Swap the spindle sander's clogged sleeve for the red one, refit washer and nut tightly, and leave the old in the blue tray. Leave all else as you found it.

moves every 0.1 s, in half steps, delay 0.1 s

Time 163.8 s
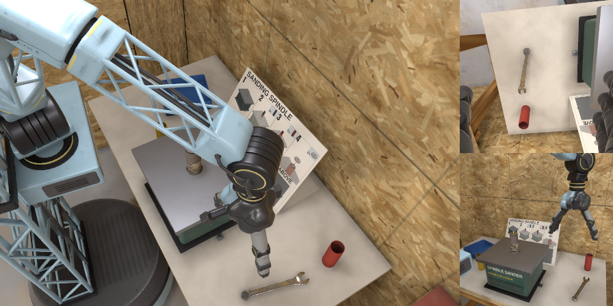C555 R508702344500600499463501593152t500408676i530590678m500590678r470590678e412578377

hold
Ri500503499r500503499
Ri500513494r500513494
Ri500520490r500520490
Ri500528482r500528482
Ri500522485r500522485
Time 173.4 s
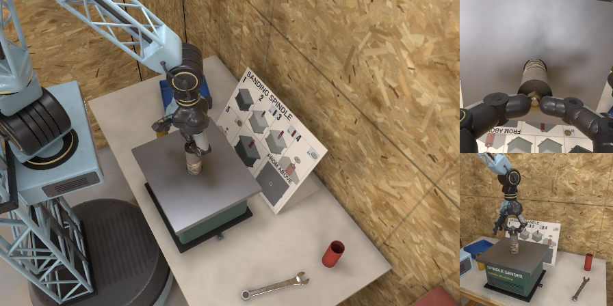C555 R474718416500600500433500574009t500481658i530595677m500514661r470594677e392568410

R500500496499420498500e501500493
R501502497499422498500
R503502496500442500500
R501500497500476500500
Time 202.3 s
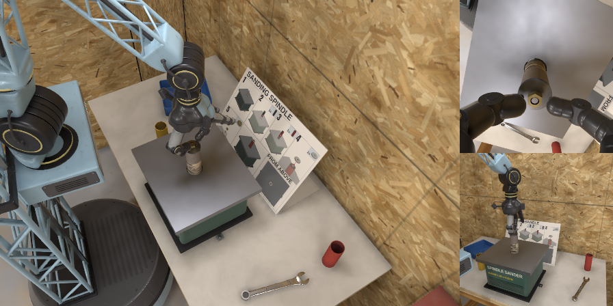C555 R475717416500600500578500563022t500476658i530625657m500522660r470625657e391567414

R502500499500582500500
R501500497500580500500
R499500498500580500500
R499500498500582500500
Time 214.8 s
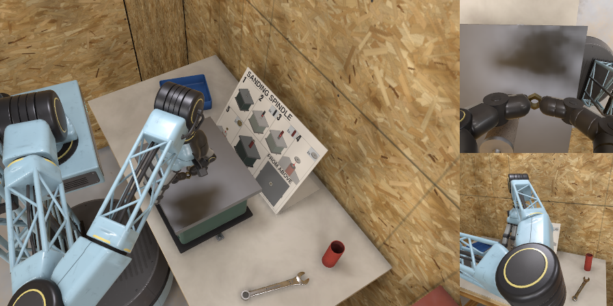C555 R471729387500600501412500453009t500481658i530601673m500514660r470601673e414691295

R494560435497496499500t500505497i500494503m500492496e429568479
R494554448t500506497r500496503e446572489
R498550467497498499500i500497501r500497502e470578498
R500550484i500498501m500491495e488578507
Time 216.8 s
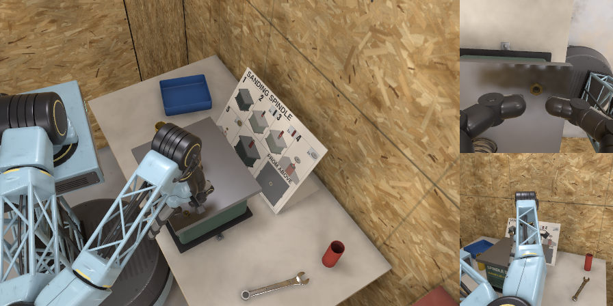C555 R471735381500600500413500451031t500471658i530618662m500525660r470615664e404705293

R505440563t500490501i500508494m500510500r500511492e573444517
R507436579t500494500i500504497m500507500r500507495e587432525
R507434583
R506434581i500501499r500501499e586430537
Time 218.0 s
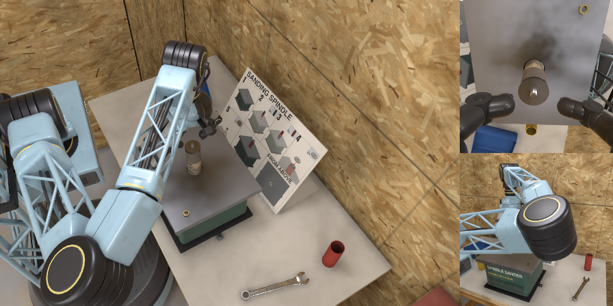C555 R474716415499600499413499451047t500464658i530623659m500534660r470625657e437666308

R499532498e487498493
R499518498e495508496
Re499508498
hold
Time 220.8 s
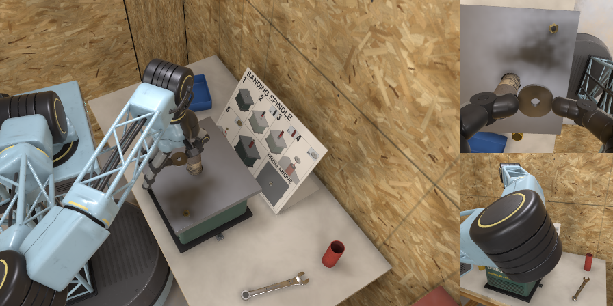C555 R466715398500600501413500451036t500468658i530604672m500528660r470597675e411665297

R485566469e468556479
R488572474i500496502r500498501
R492578482
R495580487e482552487
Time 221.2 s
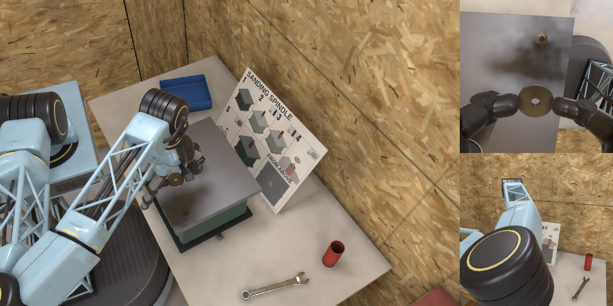C555 R463731392499600500413500451036t500468658i530599675m500528660r470595676e404677293

R496574493e492550493
R498564496i500498501e494542494
R499544498e500528500
R500526500
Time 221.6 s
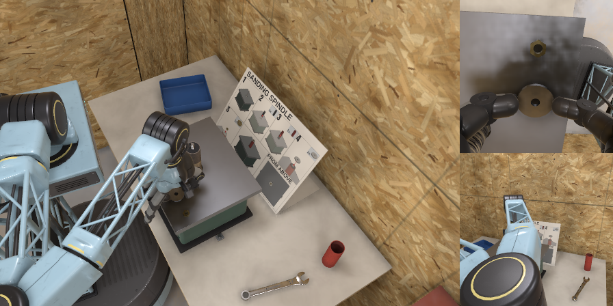C555 R463745391499600500413500451036t500468658i530597676m500528660r470594676e403686292

R500510500
hold
hold
Rt500502499m500497499
R500498500500498500500t500499500m500499500
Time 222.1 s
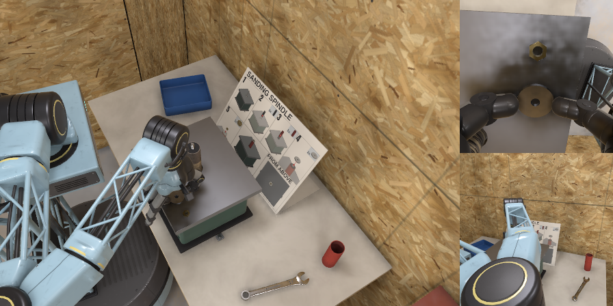C555 R463747391500600500413500451036t500468658i530597676m500528660r470594676e403687292

Rm500501500
R500496500500502500500
R499476503500508500500t500498500m500502500
R501454506500516500500t500496500i500512493m500505500r500514493
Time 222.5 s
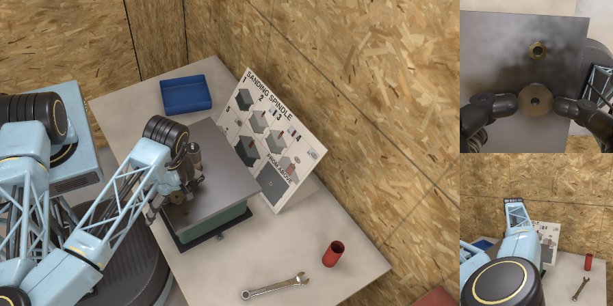C555 R463744391500600500412500452038t500467658i530597676m500528660r470594676e403685292

R509440520499532498500t500495501i500520488m500507501r500520489e524446510
R517434534500550500500i500520487r500520488e543434520
R521434546500562500500i500514490r500516489e551420527
R523434549500570500500i500506495r500512491e548408533
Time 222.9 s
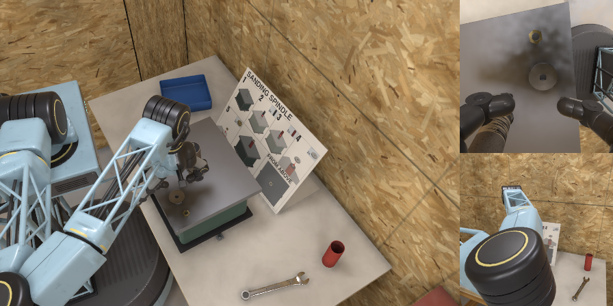C555 R466731397501600500401501485048t500463659i530616664m500535661r470616664e411670296

R521434550501576502500r500508493e542402539
R522434552501578502500i500505496r500504496e535398543
R523434551500574500500i500505496r500502498e530402545
R523438549500568500500i500505496r500505496e523410547
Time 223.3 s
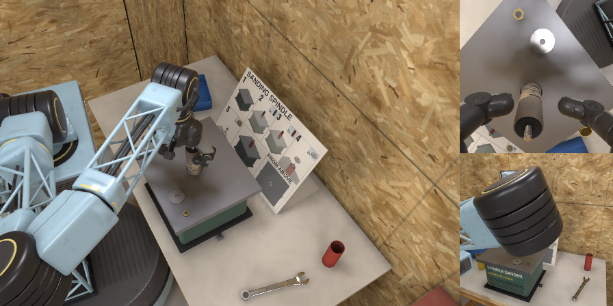C555 R470717408500600499408500540049t500462659i530620661m500535661r470620661e419648305

R520454544502552499500i500504496
R514478533502534499500i500503497
R510514522502526499500r500501499
R507544512500524500500
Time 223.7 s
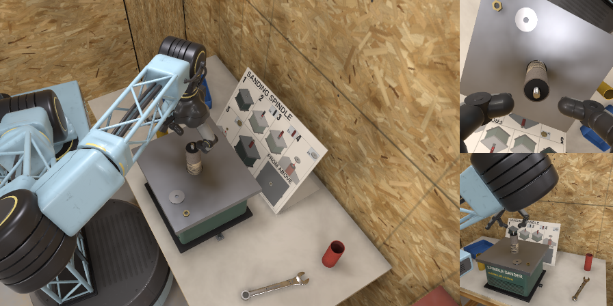C555 R474712415500600499425501567049t500462659i530624657m500535661r470625656e423636312

R503564505500514500500e521516500
R501570502502504499500
R499558498
R500536500
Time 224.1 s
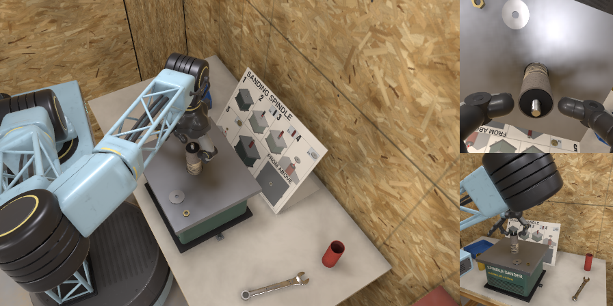C555 R474726416500600500430500571049t500462659i530624657m500535661r470625657e427640312

R498516501
hold
R500500500
hold
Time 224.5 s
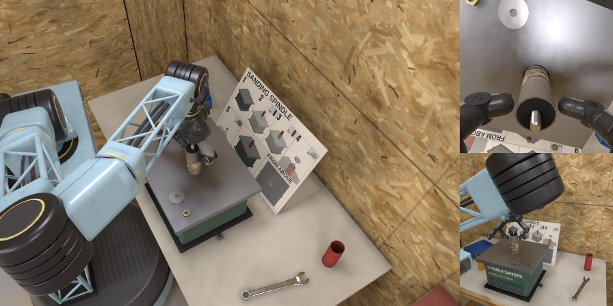C555 R474728416500600500430500571049t500462659i530624657m500535661r470625657e427641312

Rt500501498m500499499
Rt500505498m500495499
Rt500505499
hold
Rm500495500
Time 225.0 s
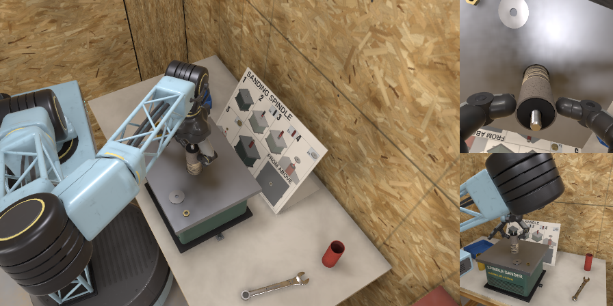C555 R474728416500600500430500571040t500467658i530624657m500530660r470625657e427641312

Rt500504500m500495500
Rt500503499m500499499
Rt500504499i500498502m500497498r500497502
Rt500505498i500493506m500494497r500493506
Rt500506498m500492497r500493506
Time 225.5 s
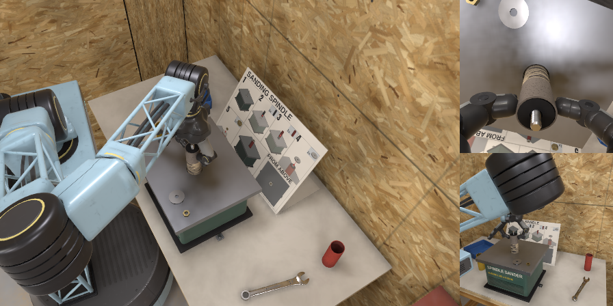C555 R474728416500600500430500571038t500468658i530623659m500530660r470622659e427641312

Ri500492506r500492506
R500498500i500492506r500492506
R500480500i500492506r500492506
R500460500i500492505r500492505e489486501
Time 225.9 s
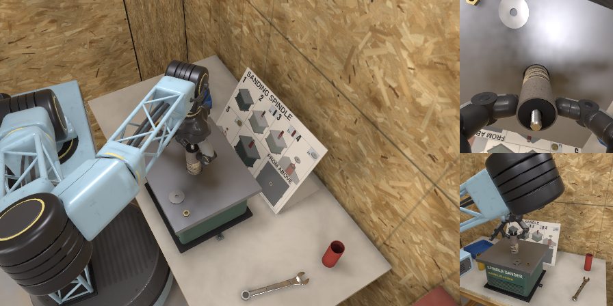C555 R474726416500600500430500571037t500469658i530613666m500530660r470613666e427640312

R498440501i500492505r500492505e485482501
R500430500i500492505r500492505
R500426500i500492505r500492505
R500426500i500492504r500492504
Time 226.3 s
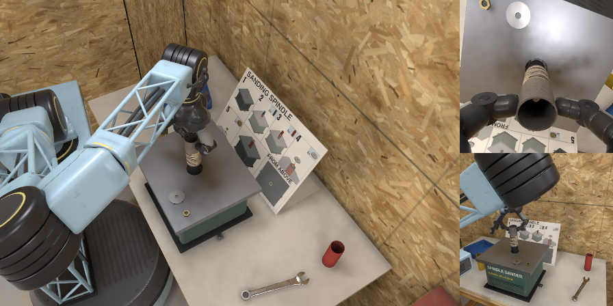C555 R474712416501600500430500571037t500469658i530603672m500530660r470603672e422635313

R500424500e486476508
R500422500
R499430503i500496502r500496502
R498440505
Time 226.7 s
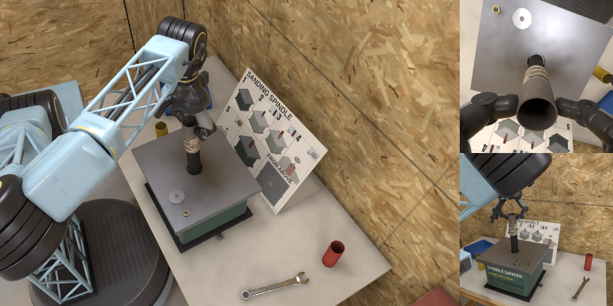C555 R474696416501600500430500571037t500469658i530597675m500530660r470597675e419629315

R500462516
R496486530
R493514554
R490532576e557480546
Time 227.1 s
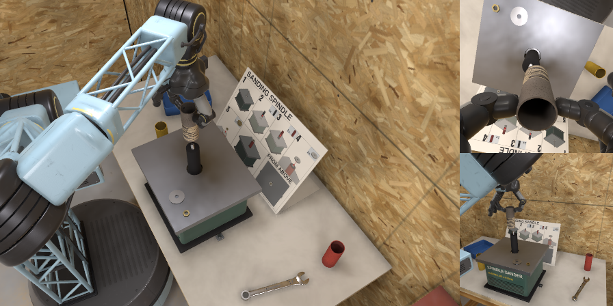C555 R473692423500600500430500571037t500469658i530595677m500530660r470594677e422624319

R488542591
R487544596
R485544597
R488544598e573478579
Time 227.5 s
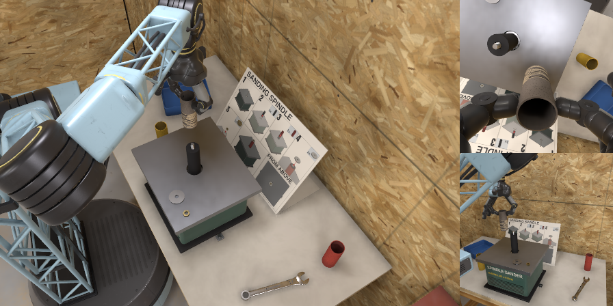C555 R471701443500600499430501571037t500469658i530595677m500530660r470594677e438618334

R488544598e573484583
R486544599e569486588
R485542597e564488591
R486542595e560492593
